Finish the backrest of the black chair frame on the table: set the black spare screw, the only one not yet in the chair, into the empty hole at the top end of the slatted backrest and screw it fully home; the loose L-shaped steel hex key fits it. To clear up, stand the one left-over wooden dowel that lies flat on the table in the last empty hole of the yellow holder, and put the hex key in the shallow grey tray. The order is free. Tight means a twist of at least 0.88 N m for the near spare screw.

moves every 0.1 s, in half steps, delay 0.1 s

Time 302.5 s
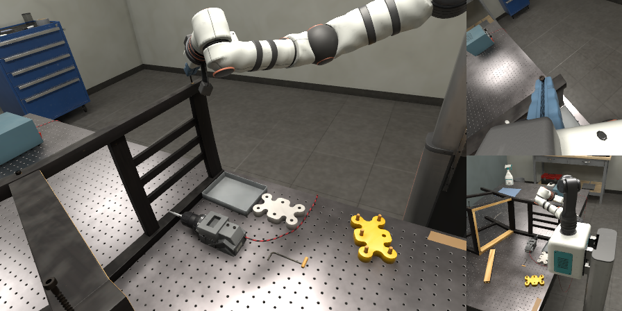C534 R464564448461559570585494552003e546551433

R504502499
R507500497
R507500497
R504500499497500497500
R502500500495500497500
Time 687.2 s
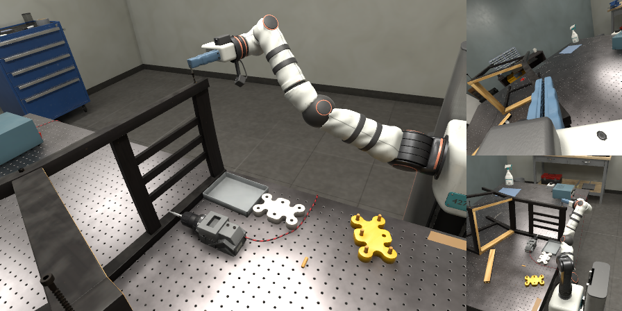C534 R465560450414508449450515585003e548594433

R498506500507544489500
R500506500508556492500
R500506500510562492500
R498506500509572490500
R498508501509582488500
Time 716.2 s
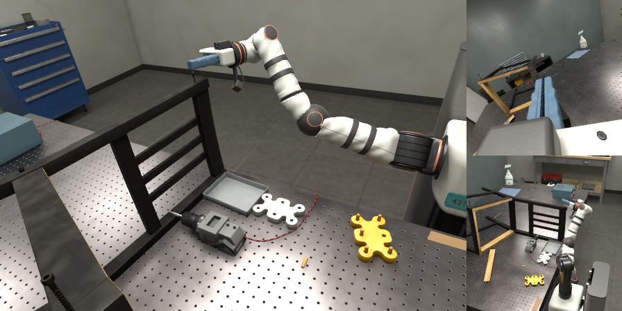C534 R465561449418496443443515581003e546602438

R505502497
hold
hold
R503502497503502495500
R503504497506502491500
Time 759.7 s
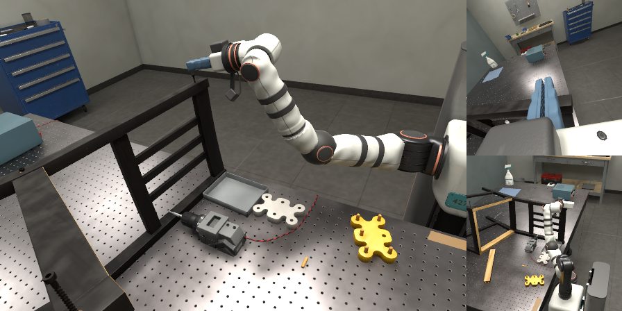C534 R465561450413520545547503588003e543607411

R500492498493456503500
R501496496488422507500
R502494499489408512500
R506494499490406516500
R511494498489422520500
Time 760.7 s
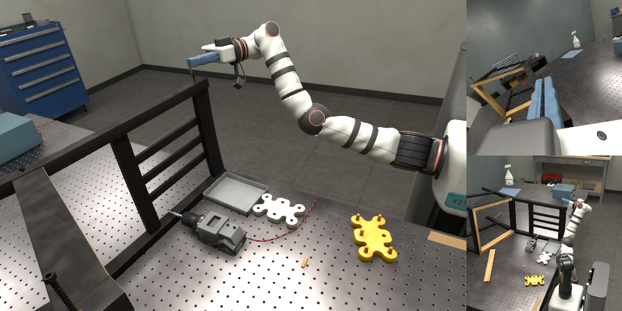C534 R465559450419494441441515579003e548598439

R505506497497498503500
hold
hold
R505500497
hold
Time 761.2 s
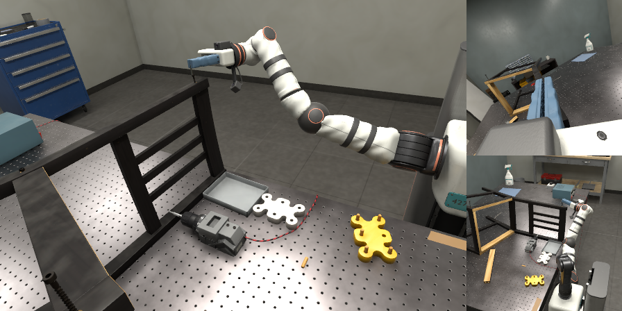C534 R466560450422489438437515576003e546602440

hold
R502504499500502500500
R502504499500504500500
R504504499502506499500
R504504499502506499500
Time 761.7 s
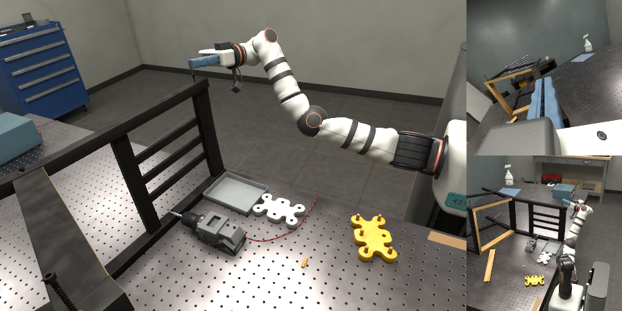C534 R466560450421489440439515578003e545607441

R504502499502504499500
R504504499503504497500
R502504499506504493500
R501502496506504493500
R503500497503502495500
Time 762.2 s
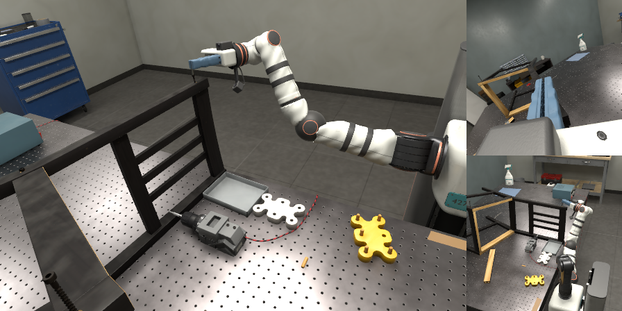C534 R466561450418494443443515581003e545606440

hold
hold
hold
R500504498506502493500
R499506496509502488500
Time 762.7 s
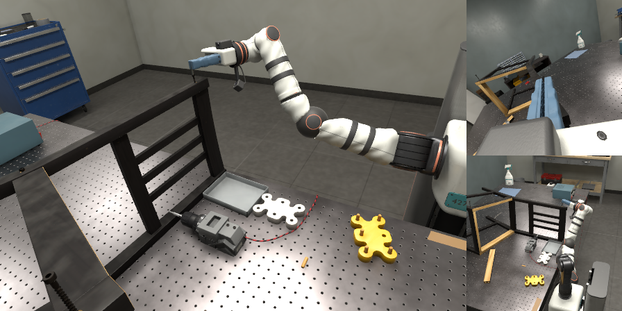C534 R466561450417497444444515581003e546602438

R499506494509502486500
R499506496509506486500
R499506496509518488500
R499506498509530488500
R499506498509540490500
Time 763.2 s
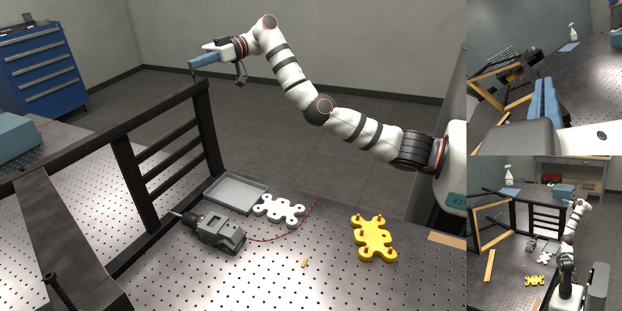C534 R465561450412510453454514588003e546598432

R499506498506550491500
R499506498508556494500
R499506498508566492500
R498508500509578490500
R498508501509586488500
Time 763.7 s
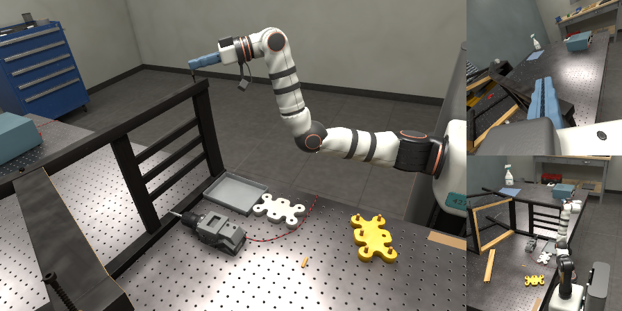C534 R465561450402517504506510599003e541610421

R500508502509586488500
R500508500509574490500
R500508500506560491500
R500508500504554491500
R500506498504536493500
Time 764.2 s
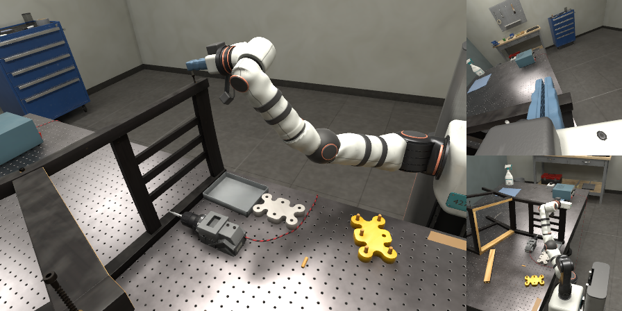C534 R465561451427521566567500574003e546600408

hold
R500506498496490499500
R502506499495474503500
R503506497495466503500
R501506496496468501500
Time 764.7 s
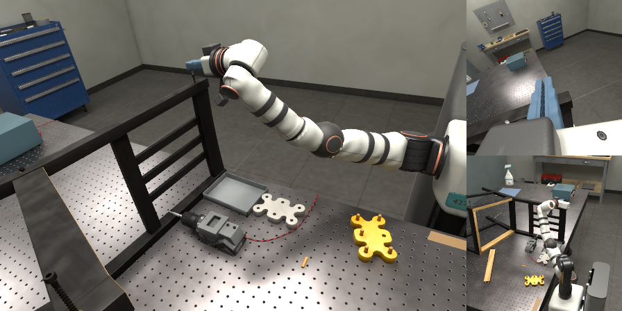C534 R465561451424521562564501577003e544604408

R501504496498474500500
R501504496498478500500
R501504496498486500500
hold
hold
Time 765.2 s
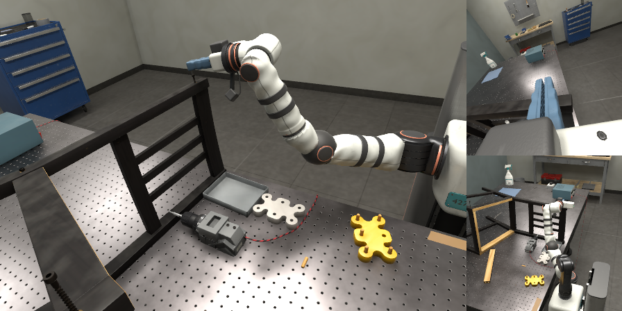C534 R465561450413520545547503588003e543607411

R501496496498496500500
R500490498498488500500
R500492498493456503500
R501496496488422507500
R502494499489408512500
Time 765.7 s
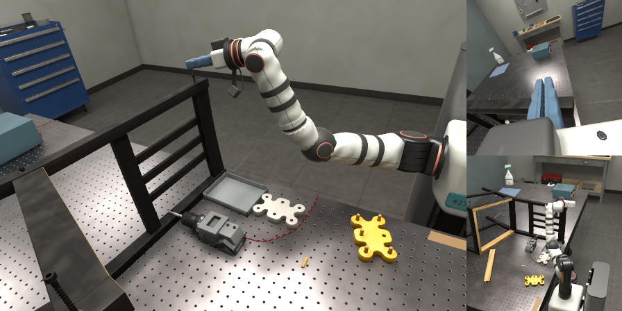C534 R464560450407521531533506594003e543606413

R506494499490406516500
R511494498489422520500
R511496498487444522500
R508498500485456521500
R506498501485460521500
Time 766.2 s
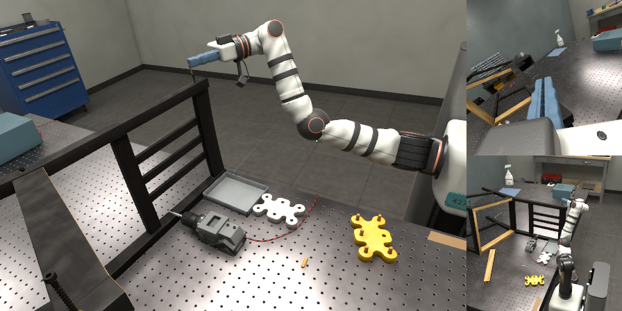C534 R465559450409506458459514590003e544602433

R507500504485464521500
R506504501489480512500
R504504499497498503500
R505502495
hold
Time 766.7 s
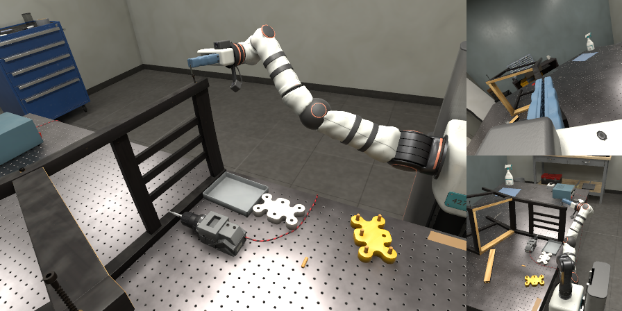C534 R466560451422490439438515577003e546601440

R503502497
hold
hold
R502504499500502500500
R503504497500504500500
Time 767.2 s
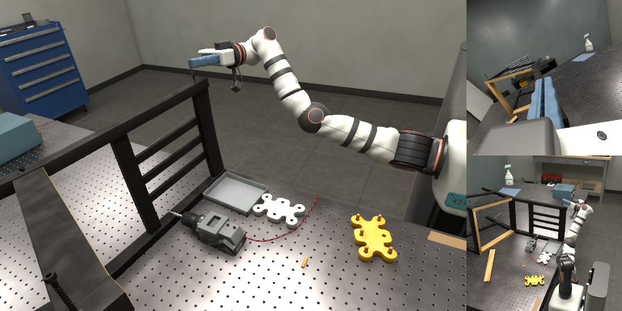C534 R466560450422489438438516577003e546604440

R505504497502504500500
R505502497502504499500
R506502499503504497500
R504504499503506497500
R503504497505504495500
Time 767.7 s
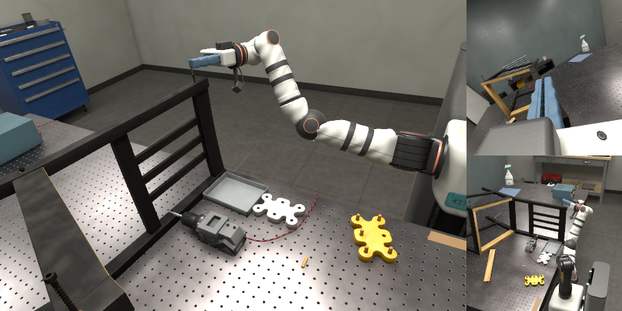C534 R466560451419490442441515579003e545608442

R503502497506502493500
R503500497503502495500
R503500497
hold
hold
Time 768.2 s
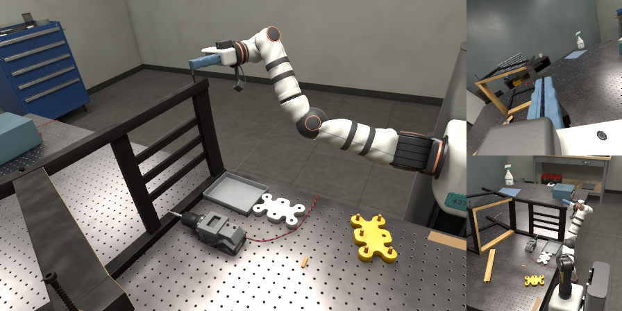C534 R466561450417496444444515581003e545605439

R499504496506500493500
R497504495509502486500
R499506494510504484500
R499506494509506488500
R499506496509516488500
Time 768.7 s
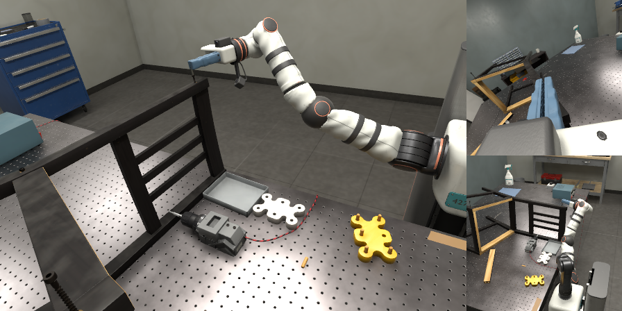C534 R465561450416505445447515583003e548594436

R499506498509528488500
R499506498507542489500
R499506498506550491500
R499506498508556492500
R499506498508566492500
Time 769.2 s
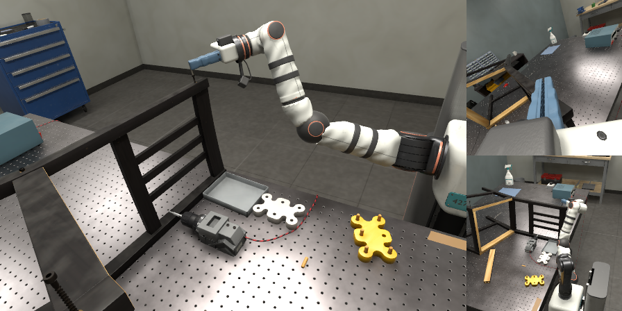C534 R465561450404515478480513597003e542608428

R498508500510580490500
R498508501511586488500
R498508501509584488500
R500508500507574489500
R500508500506562491500
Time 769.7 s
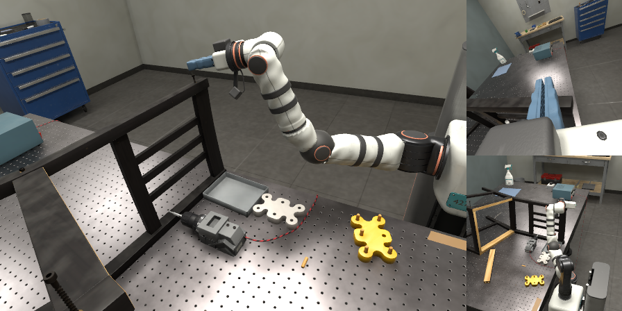C534 R465561450415520548550503587003e543606409

R500508500506554491500
R500506498503536495500
hold
R500506498496490499500
R502506499496472501500
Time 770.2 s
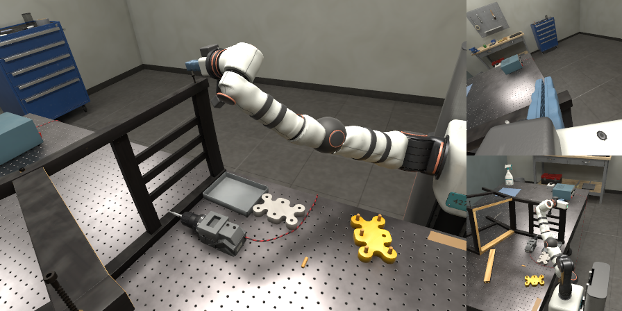C534 R465561451434521572573499568003e546599408

R503506497496466501500
R503506497496470501500
R501504496496474501500
R501504496498478500500
R501504496498486500500
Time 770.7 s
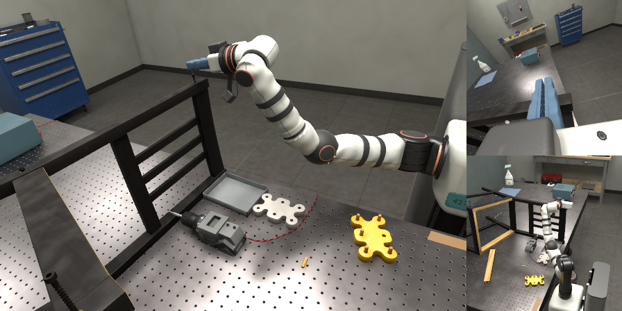C534 R465561450415521549550503586003e543607410

hold
hold
R501496496500498498500
R500490498498488500500
R500490498493456504500
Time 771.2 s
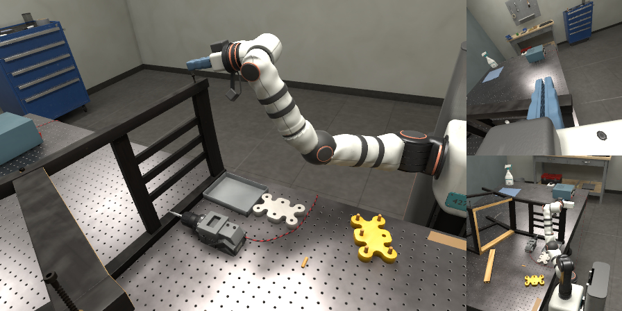C534 R465561450413521544545503589003e543606411

R500494498488422507500
R502496499489408512500
R508494500491406514500
R511494498490422518500
R511494498487444522500
